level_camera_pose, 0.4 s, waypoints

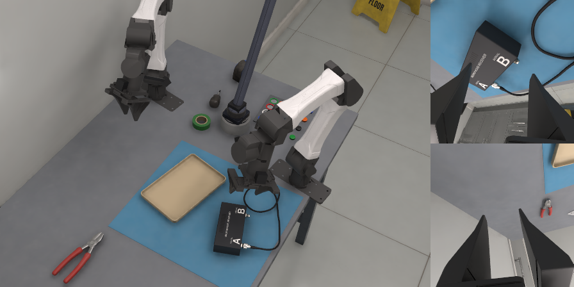R -181 1220 1228, -29 86 -42, 75 -6 -65, 42. L 155 1298 1016, -17 93 -32, 97 22 14, 75. Camera 1395, 4 74 68, 100 -6 0
R455805557471586458575494435042 L539824504483593468597522514075

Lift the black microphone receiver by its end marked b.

L535826504482587454598514488075
